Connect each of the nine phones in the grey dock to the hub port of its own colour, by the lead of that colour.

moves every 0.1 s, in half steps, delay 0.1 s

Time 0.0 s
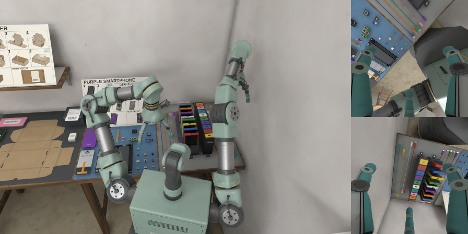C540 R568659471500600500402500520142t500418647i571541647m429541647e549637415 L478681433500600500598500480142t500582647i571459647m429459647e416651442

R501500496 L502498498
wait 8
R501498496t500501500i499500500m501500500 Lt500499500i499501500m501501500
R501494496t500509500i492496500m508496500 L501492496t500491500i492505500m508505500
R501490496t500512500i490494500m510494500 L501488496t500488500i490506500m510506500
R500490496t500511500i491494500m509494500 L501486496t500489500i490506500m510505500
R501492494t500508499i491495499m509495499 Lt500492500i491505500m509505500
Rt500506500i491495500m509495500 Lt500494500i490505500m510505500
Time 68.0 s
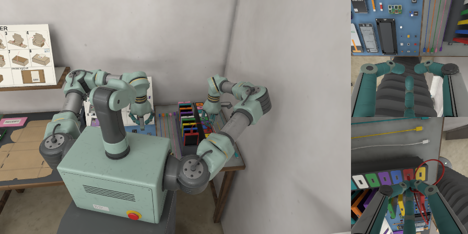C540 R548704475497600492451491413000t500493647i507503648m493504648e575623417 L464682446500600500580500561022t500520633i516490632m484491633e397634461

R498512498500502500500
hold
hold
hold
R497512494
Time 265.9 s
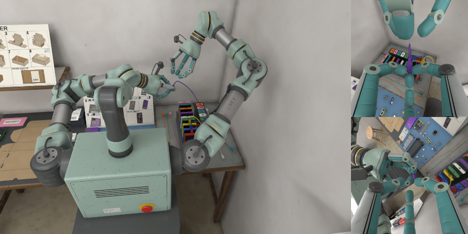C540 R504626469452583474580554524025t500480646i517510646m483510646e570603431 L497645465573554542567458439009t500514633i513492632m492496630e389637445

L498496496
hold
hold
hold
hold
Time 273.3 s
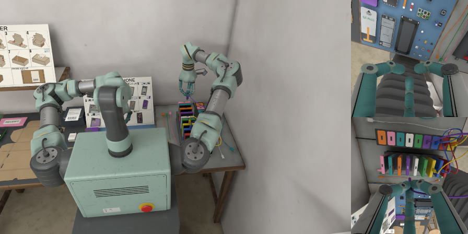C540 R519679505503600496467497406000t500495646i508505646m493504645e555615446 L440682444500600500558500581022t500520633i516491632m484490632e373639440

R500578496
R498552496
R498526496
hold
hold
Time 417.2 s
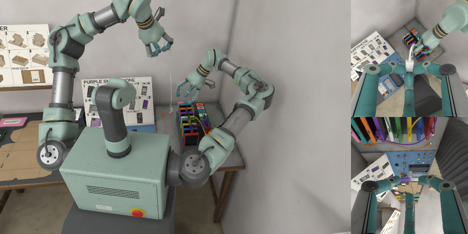C540 R513663478451587496459473413044t500470646i526515647m474515646e577618419 L486598464526586543596475492009t500516633i514492633m496497627e409580434

R498492502434580484500
R489496505438574486500
R473502509446566487500
R455510512461548491500
R443516513477530493500
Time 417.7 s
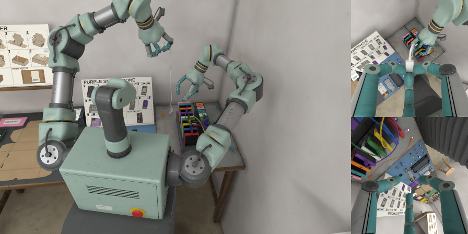C540 R512663479454587482422451460044t500470646i526515647m474515646e569613424 L486598464526586543596475492009t500516633i514492633m496497627e409580434

R445516513490514497500
R457510509
R474506503 L498498496
R486502500
hold
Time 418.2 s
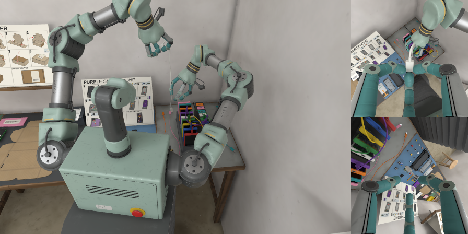C540 R504665482454587480418450471044t500470646i526515647m474515646e562615430 L486598464526586543596475492009t500516633i514492633m496497627e409580434

hold
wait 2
L494498503500506500500
L491498507500516500500
L488498518500532500500
L483498528500546500500
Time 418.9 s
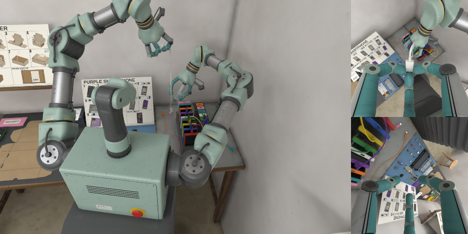C540 R503666482454587480418450471044t500470646i526515647m474515646e562615430 L486599465527587542596475489009t500516633i514492633m496497627e408580435

L480498537500556500500
L477496541500562498500
L477496543500566498500
L479496543500568498500
L479498543502568500500
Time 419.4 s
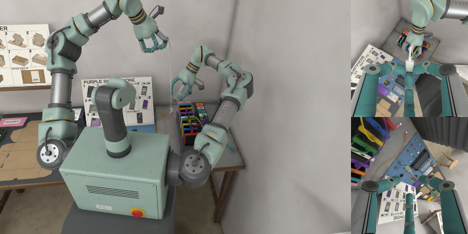C540 R503666482454587480418450471044t500470646i526515647m474515646e562615430 L483598471540587530587475457009t500516633i514492633m496497627e403586439

L481498541502568500500
L481498541502568500500
L481498541502566498500
L484498536502558498500
L487496528502546498500
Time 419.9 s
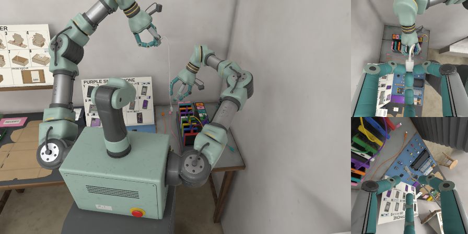C540 R503666482454587480418450471044t500470646i526515647m474515646e562615430 L480598480549587509559475423009t500516633i514492633m496497627e404589442

L492496515502530500500
hold
L496498499
hold
hold
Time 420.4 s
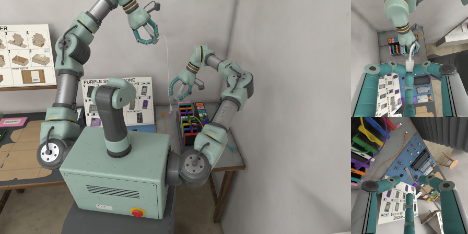C540 R503666482454587480418450471044t500470646i526515647m474515646e562615430 L479598483550586499542475413009t500516633i514492633m496497627e410588441

hold
hold
hold
hold
L499500494500502500500
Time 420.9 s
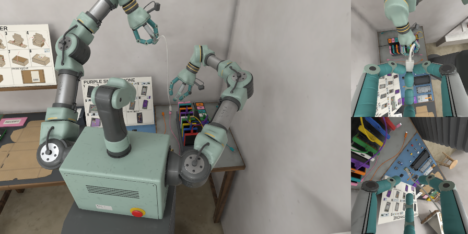C540 R503666482454587480418450471044t500470646i526515647m474515646e562615430 L478598484550586499542475413009t500516633i514492633m496497627e410588441

hold
hold
hold
hold
hold
